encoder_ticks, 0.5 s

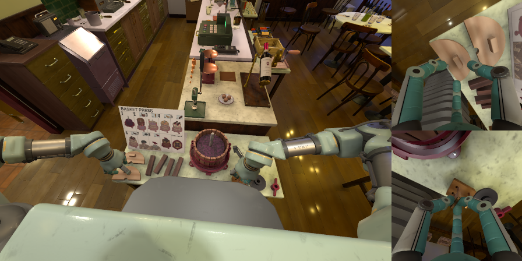R joints 73 41 -116 128 -149 84 -18, 318 -176 746, 0 0 -100, 0 -100 0, 4, tips 0 -13 146, 7 5 145, -6 5 146. L joints 64 73 -107 119 -139 68 42, 310 382 726, 0 -1 -100, 100 8 0, 47, tips 0 32 147, 27 -16 146, -27 -16 146. Torso joints 364. Base. Head 5 54. Camera 97 8 1388, 58 5 -81, 9 -100 0
2882,2513,729,3506,354,3001,1844,4,0,-13,146,7,5,145,-6,5,146,2779,2880,826,3402,464,2826,2520,47,0,32,147,27,-16,146,-27,-16,146,364,0,0,2048,2110,2664

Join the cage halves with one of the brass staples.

3027,2513,801,3421,575,3025,1677,0,0,2,138,-8,-5,134,9,-6,134,2779,2881,826,3401,464,2825,2520,47,0,32,147,27,-16,146,-27,-16,146,364,0,0,2048,2110,2664
